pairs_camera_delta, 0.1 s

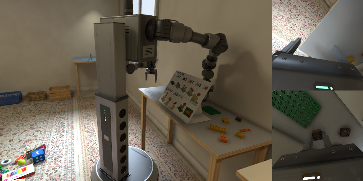R 550 69 1379, -1 95 32, -94 -11 32, 30. L 155 -107 1781, -1 95 32, 75 22 -62, 110. Base. Camera 551, 1 -95 -32

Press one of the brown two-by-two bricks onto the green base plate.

R: position x=+8 y=+15 z=-47 rotation rx=+0.1 ry=-12.8 rz=-4.3 grip=-10 | L: position x=+0 y=+0 z=-1 rotation rx=+0.1 ry=+0.0 rz=+0.0 | base forward=+0 left=+0 turn_left=+0.0
